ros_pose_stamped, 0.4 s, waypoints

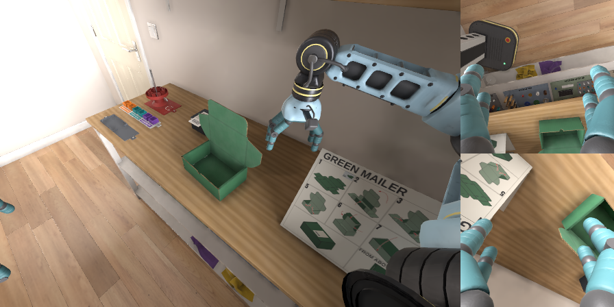R 428 -322 311, -1 1 -100, 40 92 0, 100, tips 19 -57 131, 19 59 132, -19 58 131, -19 -58 131. L 378 292 329, 0 0 -100, 96 26 0, 112, tips 19 66 131, 19 -67 131, -19 -67 131, -19 66 131. Base. Camera 128 -29 650, 66 -26 -70, -36 -93 0
right_pose: {position: {x: 0.4280, y: -0.3215, z: 0.3115}, orientation: {x: -0.204, y: -0.979, z: -0.002, w: 0.003}}
right_gripper: {position: 0.0998}
right_thumb: {thumb_x: 0.0186, thumb_y: -0.0574, thumb_z: 0.1315}
right_index: {index_x: 0.0186, index_y: 0.0586, index_z: 0.1317}
right_middle: {middle_x: -0.0186, middle_y: 0.0582, middle_z: 0.1314}
right_ring: {ring_x: -0.0186, ring_y: -0.0584, ring_z: 0.1314}
left_pose: {position: {x: 0.3782, y: 0.2924, z: 0.3294}, orientation: {x: -0.607, y: -0.795, z: 0.002, w: 0.001}}
left_gripper: {position: 0.1117}
left_thumb: {thumb_x: 0.0186, thumb_y: 0.0661, thumb_z: 0.1310}
left_index: {index_x: 0.0186, index_y: -0.0665, index_z: 0.1312}
left_middle: {middle_x: -0.0186, middle_y: -0.0665, middle_z: 0.1312}
left_ring: {ring_x: -0.0186, ring_y: 0.0656, ring_z: 0.1310}
base: {forward: 0.0000, left: 0.0000, turn_left: 0.000}

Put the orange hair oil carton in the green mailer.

right_pose: {position: {x: 0.5014, y: -0.4047, z: 0.2339}, orientation: {x: -0.281, y: -0.960, z: 0.002, w: 0.000}}
right_gripper: {position: 0.0690}
right_thumb: {thumb_x: 0.0186, thumb_y: -0.0410, thumb_z: 0.1314}
right_index: {index_x: 0.0186, index_y: 0.0424, index_z: 0.1315}
right_middle: {middle_x: -0.0186, middle_y: 0.0402, middle_z: 0.1312}
right_ring: {ring_x: -0.0186, ring_y: -0.0405, ring_z: 0.1312}
left_pose: {position: {x: 0.3796, y: 0.2914, z: 0.3293}, orientation: {x: -0.607, y: -0.795, z: 0.002, w: 0.001}}
left_thumb: {thumb_x: 0.0186, thumb_y: 0.0662, thumb_z: 0.1310}
left_index: {index_x: 0.0186, index_y: -0.0656, index_z: 0.1317}
left_middle: {middle_x: -0.0186, middle_y: -0.0656, middle_z: 0.1312}
left_ring: {ring_x: -0.0186, ring_y: 0.0655, ring_z: 0.1313}
base: {forward: 0.0001, left: 0.0001, turn_left: 0.000}
